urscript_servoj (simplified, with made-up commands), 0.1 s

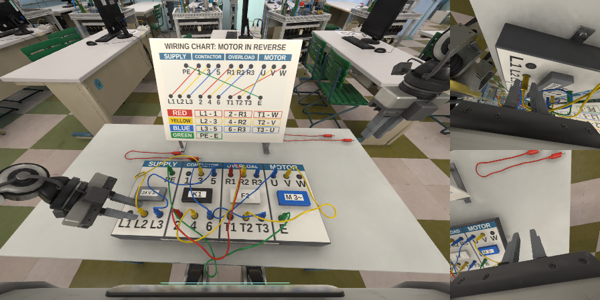R joints 100 75 -94 100 -87 95 -155, 412 -400 215, 0 0 -100, 0 -100 0, 21. L joints 88 95 -122 126 -60 48 -87, 251 242 85, -2 -70 -71, 100 -4 0, 21. Torso joints 428. Base. Head 0 50. Camera 117 0 496, 64 0 -77, 0 -100 0
right: servoj([1.7395, 1.3100, -1.6333, 1.7521, -1.5098, 1.6644, -2.7001])
right: rq_move(205)
left: servoj([1.5328, 1.6618, -2.1235, 2.1947, -1.0385, 0.8371, -1.5263])
left: rq_move(205)
set_torso([0.428])
set_base([0.000, 0.000, 0.0000])
set_head([0.0000, 0.8729])

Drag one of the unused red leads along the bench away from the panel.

left: servoj([1.5672, 1.7301, -2.0333, 2.2045, -1.0444, 0.9566, -1.4282])
set_head([-0.0026, 0.8719])
